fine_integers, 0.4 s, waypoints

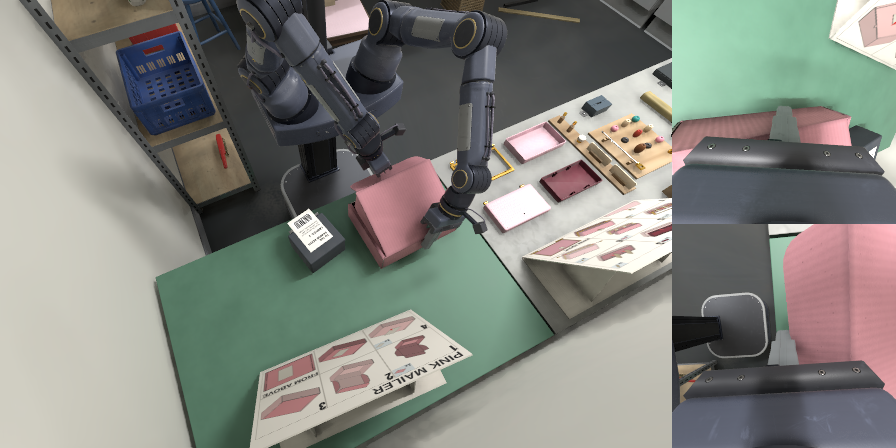R 394 0 922, -1 34 -94, 100 1 -1, 0. L 643 10 881, 18 -44 -88, 0 -89 45, 0. Base. Camera 886 -354 1754, -42 17 -89, 43 90 -3
39392,2,92166,-20208,-20414,-3430,0,64335,967,88092,26639,551,2404,0,0,0,0

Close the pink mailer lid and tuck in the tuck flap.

42568,-98,92082,-20304,-20873,-4418,0,64064,830,87995,26645,582,2334,0,-2,23,0
